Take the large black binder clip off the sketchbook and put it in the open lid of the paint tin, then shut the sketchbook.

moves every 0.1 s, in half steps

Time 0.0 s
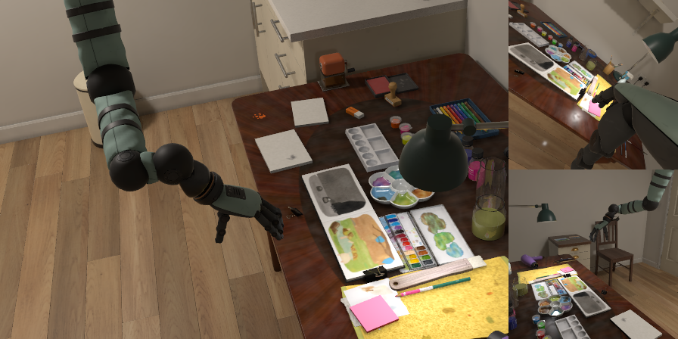C535 R469718514500600500599500517096t515488623i526605624m505606625r484606622l460602603e407654563

hold
Rm500498500
Rm500481499r501490501l500498501
Rm500456485r504458494l505476507
Rm500444462r505436467l511447495
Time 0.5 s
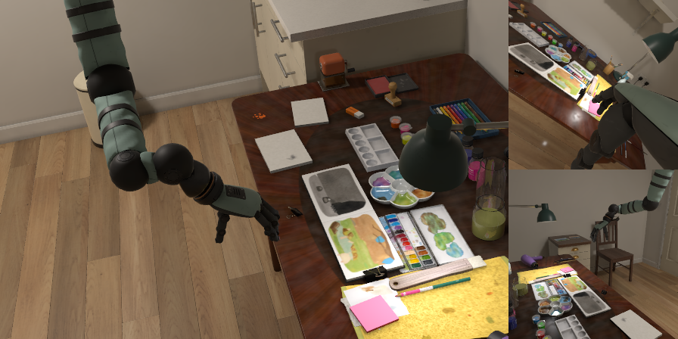C535 R469718514500600500599500517093t515488623i526605624m505586623r485592623l461596606e407654563

Ri500499500m500457456r504447447l512439467
Rm500481467r501476456l508460453
Rm500495486r500496477l502488464
Ri500501500m500499493r500499493l499501484
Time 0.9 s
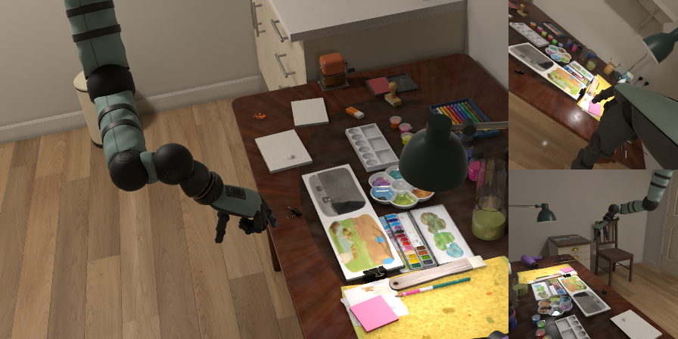C535 R469718514500600500599500517071t515488623i526604625m505544578r489540571l473537564e407654563

Rm500500495r500500495l500501494
B501495500
B502484500
Rr500500499l500500499 B504469500
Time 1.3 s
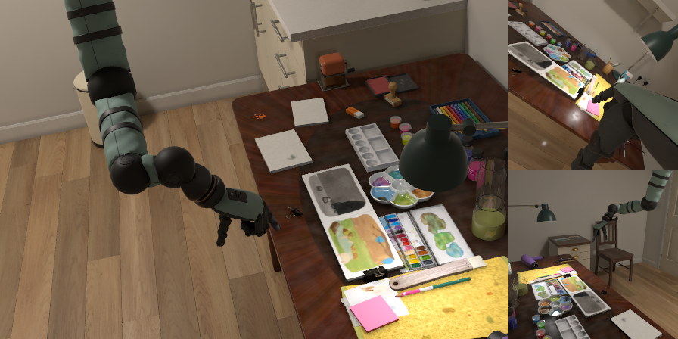C535 R470719510500600500599500517072t515488623i526605625m505544574r489540567l473538560e408654560

B506456500
B507448500
B507445500
B507447501
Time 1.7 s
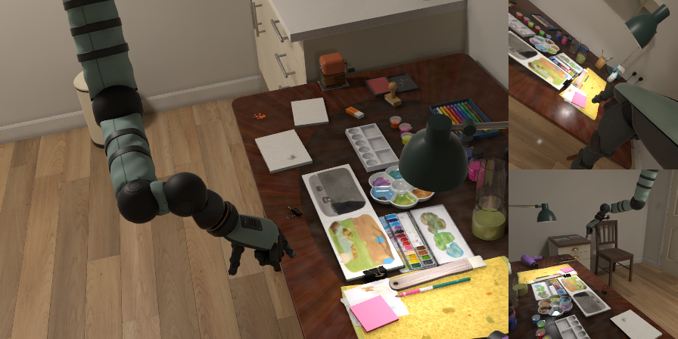C535 R477718487500600500599500517072t515488623i526605625m505544574r489540566l473538560e414654539

B507454501
B504466500
B501480500
hold
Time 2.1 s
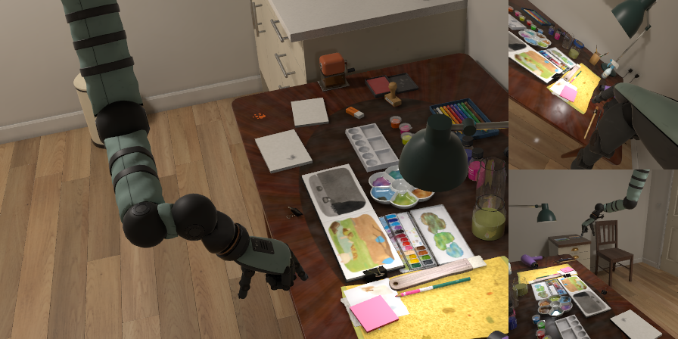C535 R481718474500600500599500517072t515488623i526605625m505544574r489540566l473538560e419654523

hold
hold
hold
hold
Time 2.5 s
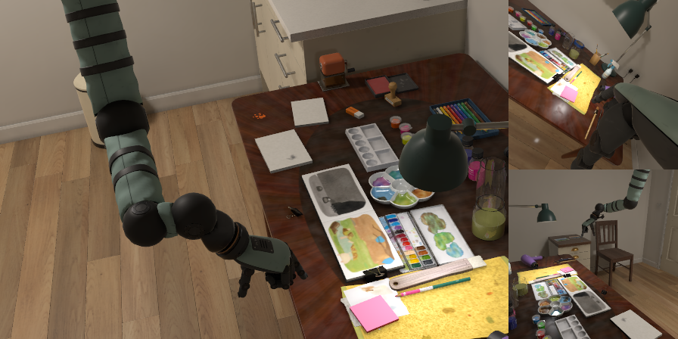C535 R481718475500600500599500517072t515488623i526605625m505544574r489540566l473538560e419654524

R537496517499502503500t500501500i500499500
R573494534496502506500t500504501i500496501
R585492545495502504500t500507501i499493501
R575488546495504504500t500510501i499490501
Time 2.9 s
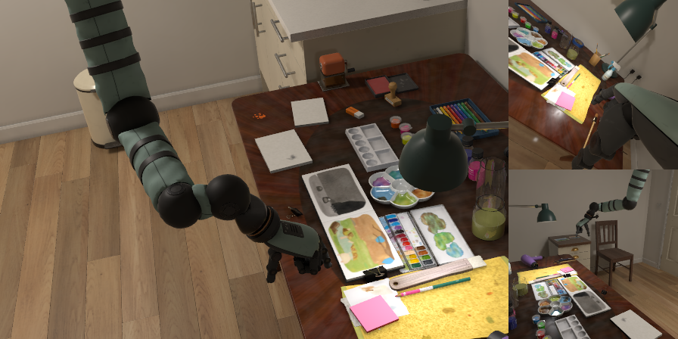C535 R495717482497600497599504515064t515493624i525599626m505544574r489540566l473538560e423655527

R573486553t500511500i499489500
R571486558496502501500t500511500i499490500
R565484560496504499500t500509501i499492501r500500499l500500499
R560484566497504499500t500502500i500499500r500501500l500499500
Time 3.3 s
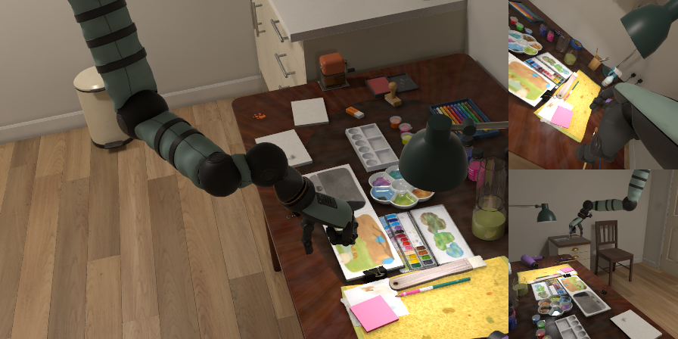C535 R511714495495600495599505512045t515505625i524587626m505544574r489540566l473538559e427656534

R557482567499504498500t500501500i500499500r500501500l500499500
R553480571t500512499i499490499m500500499r500500499l500500499
R547480575499502498500t499500500i500501500m500500501r500499500l500501500
R543478578501504497500t500503500i500497500m500500501
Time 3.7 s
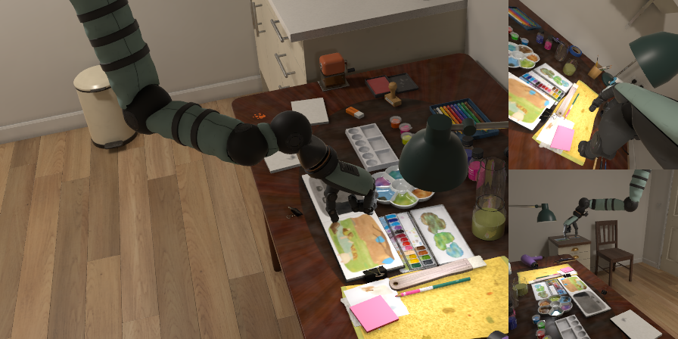C535 R523709511496600495599505510039t515510624i524584626m505544574r489540565l473538559e428657540

R536478581503504497500t500494500i501505500r500500501l500500501
R533478580503504495500
R526478582
R522476583503502497500
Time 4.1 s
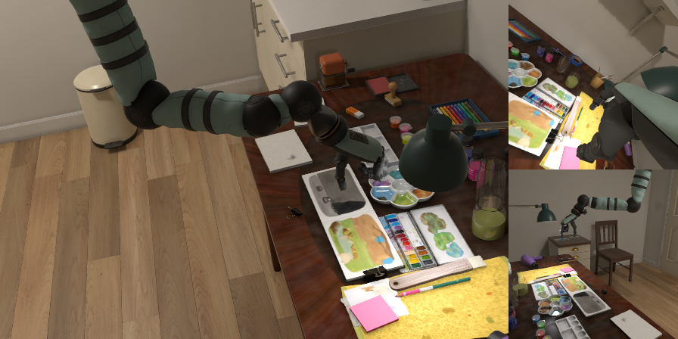C535 R530704529498600497600502508044t515506624i524587626m505544575r489540566l473538560e428657546

R518476585505502496500
R512480580506502498500
R506486549504502499500
hold
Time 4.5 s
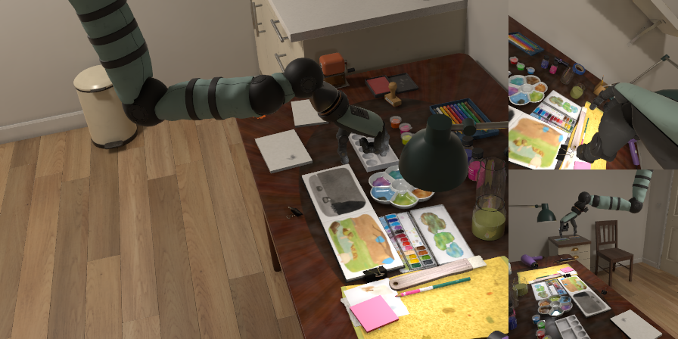C535 R532700543500600500600500506045t515506624i524587626m505544575r489540566l473538560e426658550

R500500500
hold
hold
R500506500
R500516500e498516501
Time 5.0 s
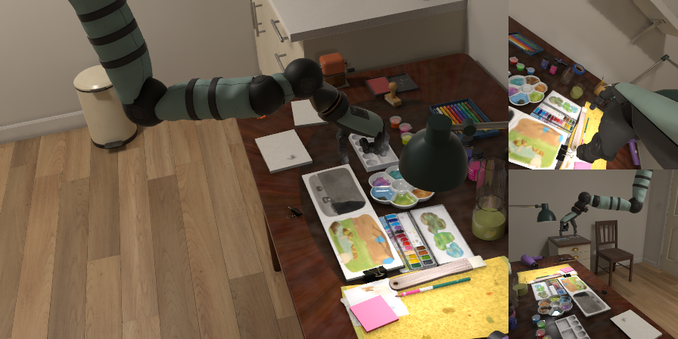C535 R533701543500600500600500506045t515506624i524587626m505544575r489540566l473538560e426658550

R500526500e500528500
R499534498e500536500
R500540500e498538501
R500550500e496540501
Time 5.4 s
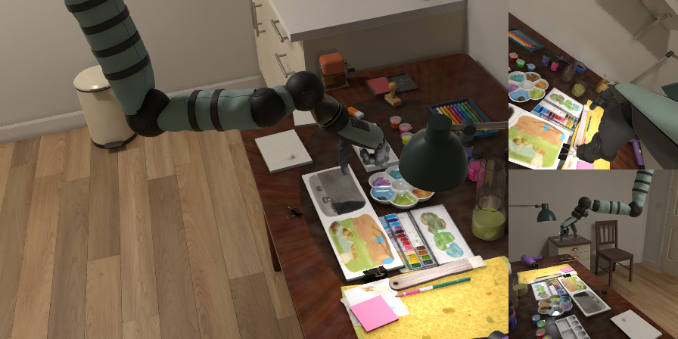C535 R532707543500600500600500506045t515506624i524587626m505544575r489540566l473538560e426665550

R500546500e498540501
R500542500e498540501
R500538500e498540501
R500538500e500540500
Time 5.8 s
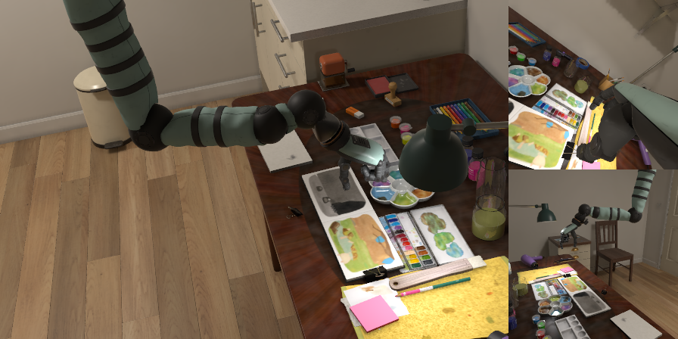C535 R532718543500600500600500506045t515506624i524587626m505544575r489540566l473538560e426674550

R500538500e500540500
R500540500e498540501
R500540500e498540501
R500540500e498540501
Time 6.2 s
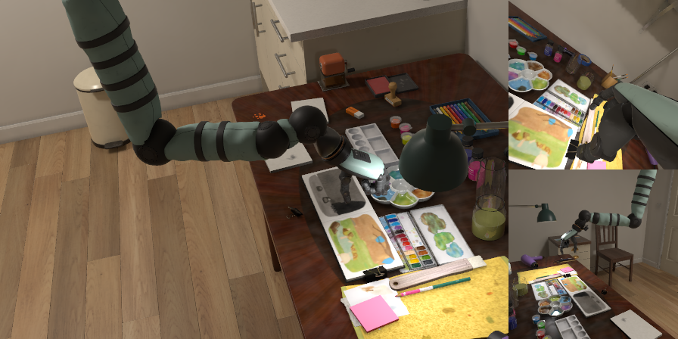C535 R532727543500600500600500506045t515506624i524587626m505544575r489540566l473538560e426683550

R500538500e500540500
R500540500e500540500
R500540500e500540500
R500540500e498540501
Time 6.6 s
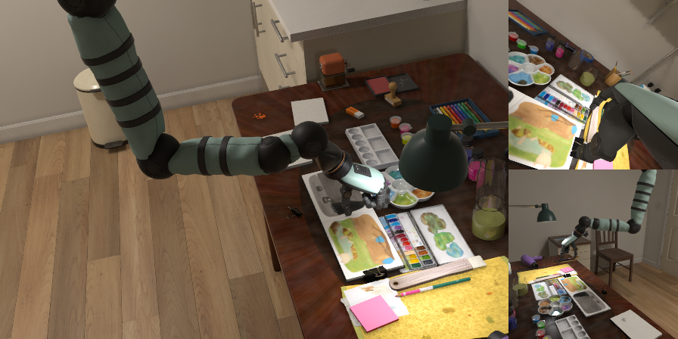C535 R532736543500600500600500506045t515506624i524587626m505544575r489540566l473538560e426692550

R500538500e498540501
R500536500e500540500
R500540500e500540500
R500540500e500540500
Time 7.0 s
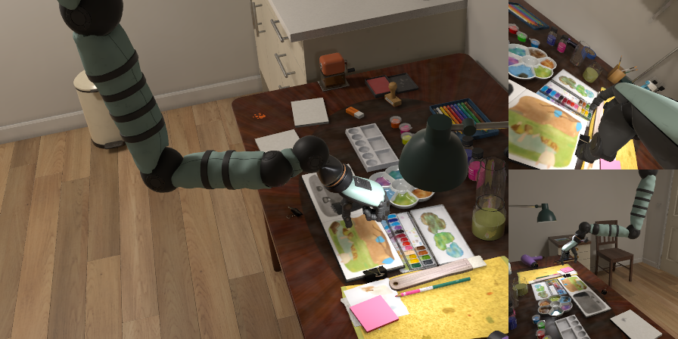C535 R532745543500600500600500506045t515506624i524587626m505544575r489540566l473538560e426701550

R500538500e500540500
R500536500e500540500
R500532500e500540500
R500522500e502534499
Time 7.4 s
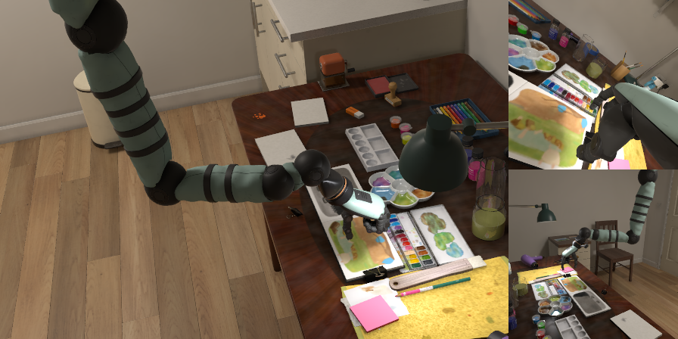C535 R532753543500600500600500506045t515506624i524587626m505544575r489540566l473538560e426710550

R502510499e502518499
hold
R500502500
hold
hold
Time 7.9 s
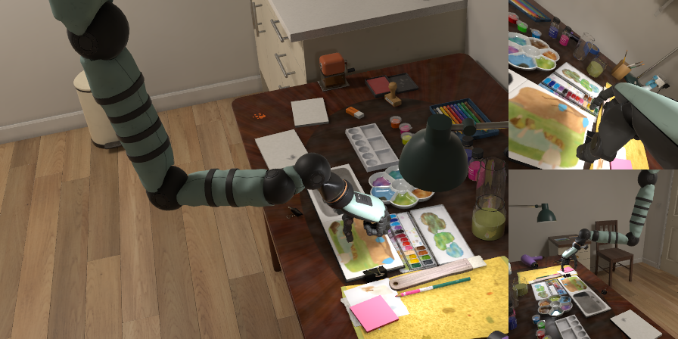C535 R532754543500600500600500506045t515506624i524587626m505544575r489540566l473538560e426712550

hold
R506514473
R512528447501500497500
R514532442
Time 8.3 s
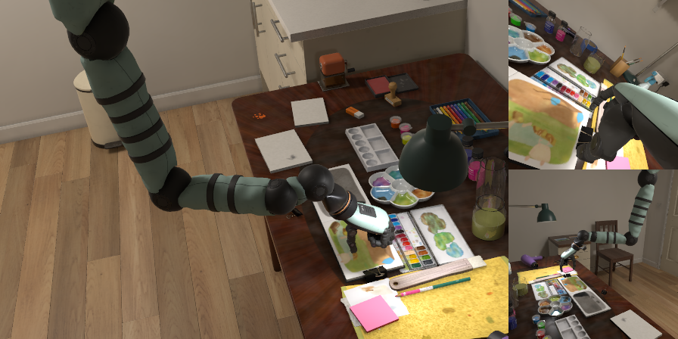C535 R534757537500600500600500506045t515506624i524587626m505544575r489540566l473538560e428712548

R510534454
R507536470
R504534482
R500522494
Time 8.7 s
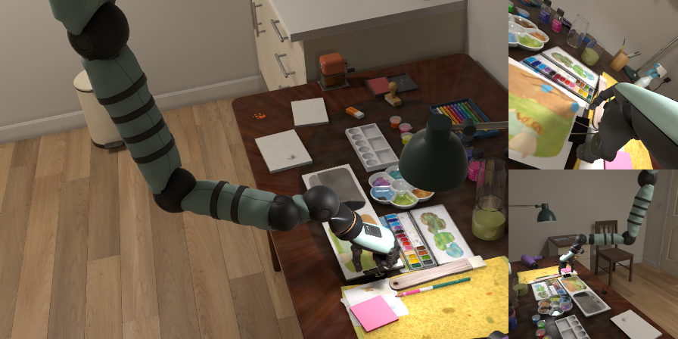C535 R535766529501600501600499506045t515506624i524587626m505544575r489540566l473538560e430711546

R499508498
hold
hold
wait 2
R500508500t500504500i500497500
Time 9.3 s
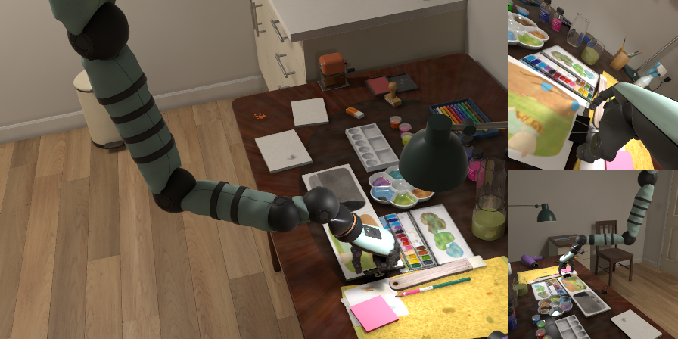C535 R535766529501600500600499506045t515506624i524587626m505544575r489540566l473538560e430711546

R500518500i500498500
R500520500t501515499i499487499m500500498r500500498l500500498
R500520500t500501500i500499500m500500499r500500499l500500499
R500520500t500506500i499493500
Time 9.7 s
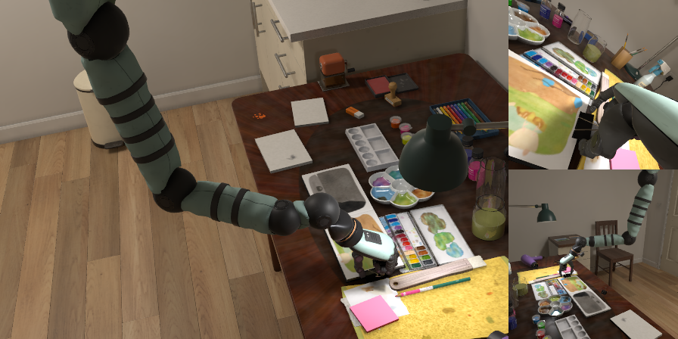C535 R535770529501600500600499506031t516515624i523578625m505544573r489540565l473538558e430711546

R500518500t499495500i500504500m500500501r500500501l500500501
R500510500
Rt500496500
Ri500502500
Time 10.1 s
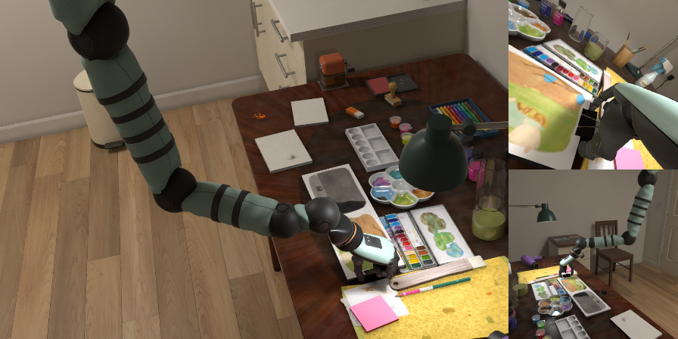C535 R535773529501600500600499506038t515510624i524582626m505544574r489540566l473538559e431711546

hold
Rt500503500i500498500
Rt500506500i500495500
Rt500505500
Rt500504500i500495500
Rt500503500i500495500
